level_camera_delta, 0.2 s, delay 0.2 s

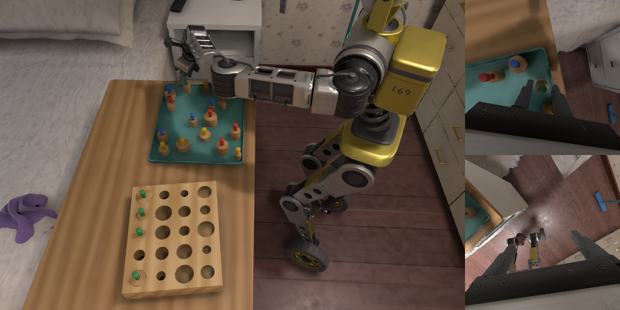R 200 673 1188, 0 100 0, 46 0 89, 110. L -178 850 985, -27 95 15, 48 0 88, 36. Base. Camera 923, -1 80 60, 100 1 0

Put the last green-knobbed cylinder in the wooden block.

R500500500 L500500500500500500464 B500500500
